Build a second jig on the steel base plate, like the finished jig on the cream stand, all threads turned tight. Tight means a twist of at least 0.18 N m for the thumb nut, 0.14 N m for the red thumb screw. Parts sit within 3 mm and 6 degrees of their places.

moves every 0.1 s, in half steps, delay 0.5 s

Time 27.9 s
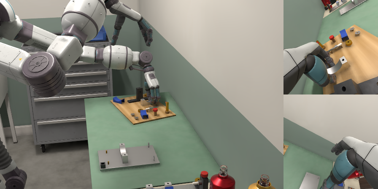C521 R486586635499600501600501504119t521486652i530630654m506630655e419591543 L512708770501600501453500588022t522465653i534423655m509421654e395634776

Lt502479494
Li498511497
hold
hold
hold
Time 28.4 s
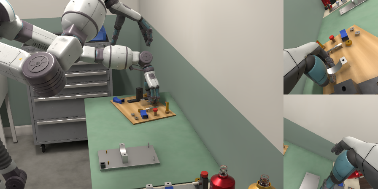C521 R486586635499600501600501504119t521486652i530630654m506630655e419591543 L512708770501600501453500588019t521463653i534424655m509423654e395634776

L499484494
L495468485
L489460471500496500500
L483458452500490500500
L476458437500486500500
L472456423498482500500
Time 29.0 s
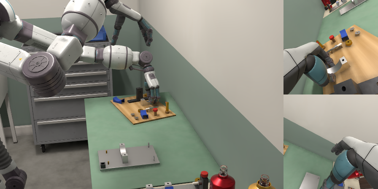C521 R486586635499600501600501504119t521486652i530630654m506630655e419591543 L512707769501600501453500588018t521463653i533424655m509423654e395634777

L469460414498478500500
L467464408498478500500
L468466406498478500500
L468468402498478500500e477512508
L466470402500478502500t504480495
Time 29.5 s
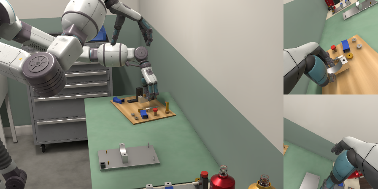C521 R486586635499600501600501504119t521486652i530630654m506630655e419591543 L507697757501600501446499584018t521463653i533424655m509423654e386638783

L466472404498478502500
L466476404498478500500
L466478404498478500500
L464478400498478500500
L464478400500478502500
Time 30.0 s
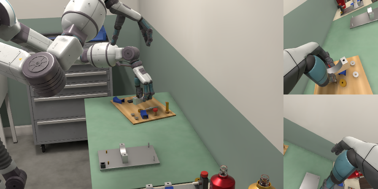C521 R486586635499600501600501504119t521486652i530630654m506630655e419591543 L498688732501600502430500571018t521463653i533424655m509423654e376643788

L464482400500478502500
L466484402500478500500
L466488402500478500500
L464488400500478500500
L464490400500478500500
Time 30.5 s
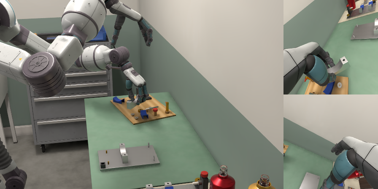C521 R486586635499600501600501504119t521486652i530630654m506630655e419591543 L489682705501600501416500554018t522462653i533424655m509423654e374649783

L464492400500478500500
L464496398500478500500
L464500398500478500500
L464502400500478500500
L464506400502478500500e514522407
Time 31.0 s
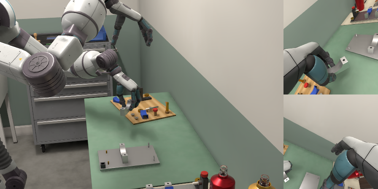C521 R486586635499600501600501504119t521486652i530630654m506630655e419591543 L478678675500600501406500533018t522462653i533424655m509423654e379660764

L464514400502478500500e510518407
L464520402500478500500e502520406
L466532406500478500500e494520407
L467542412500478500500e487520410
L474548425500480500500e482518424
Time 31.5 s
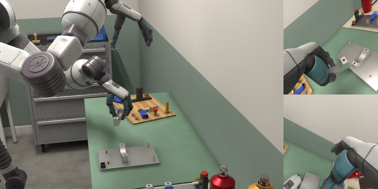C521 R486586635499600501600501504119t521486652i530630654m506630655e419591543 L468678648500600500401500512018t522462653i533424655m509423654e382668739

L478558443500480500500t502480493i498512495e476516439
L486558464500484500500e478514462
L492552481500490500500e480510480
L497542492e485508492
L498526496e492506499
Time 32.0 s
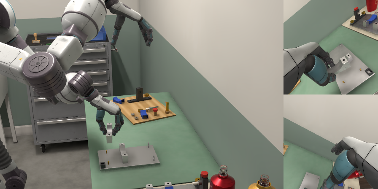C521 R486586635499600501600501504119t521486652i530630654m506630655e419591543 L459688623499600500400499491018t522462653i533424655m509423654e380674715

L498516500
L500510500
hold
hold
hold
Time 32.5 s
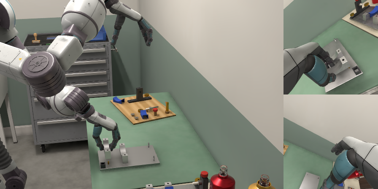C521 R486586635499600501600501504119t521486652i530630654m506630655e419591543 L457701617499600501402499482018t522462653i533424654m509423654e375676709

L500502502
L500506502498500500500
L500510502
L500510502498500498500
L500508502498500498500
L500510502498500500500
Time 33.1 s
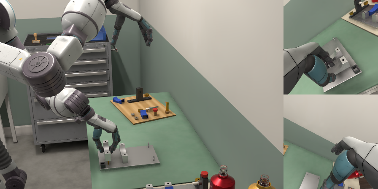C521 R486586635499600501600501504119t521486652i530630654m506630655e419591543 L457702617499600501402499482018t522462653i533424654m509423654e375677710

L502510502498500500500
L500512502
L500514502t501480494i499512496m500507498
L500518502
L500498500
